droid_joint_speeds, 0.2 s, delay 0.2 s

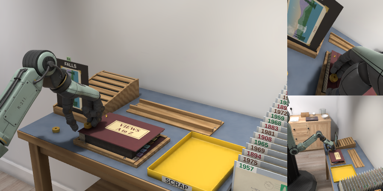R joints -50 -2 127 -12 -89 16, 389 332 70, 1 1 -100, 86 50 1, 40, tips 19 29 148, 31 88 150, 7 87 151, -13 49 79. Torso joints 625. Base. Camera 394 -822 666, 14 90 -41, 99 -17 -2

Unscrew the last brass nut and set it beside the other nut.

[0.51, 0.38, -0.46, 0.31, 0.17, -0.38, 0.70, 0.000, 0.000, 0.000, 0.001, -0.003, 0.001, 0.003, -0.019, -0.011, 0.000, 0.000, 0.000, 0.000, -0.001, 0.000, 0.00]
